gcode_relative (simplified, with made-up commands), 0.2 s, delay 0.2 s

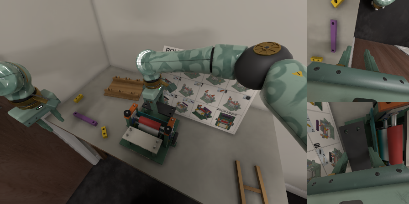R 524 -24 100, -9 -19 -98, -90 43 0, 55. L 418 362 130, 0 0 -100, -89 45 0, 35. Base. Head 0 49. Camera 167 0 535, 66 0 -75, 0 -100 0

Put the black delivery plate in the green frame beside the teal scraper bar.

T1 G91 G1 X-0.2 Y0.1 Z-6.1 A0.0 B0.0 C0.0 S45.0
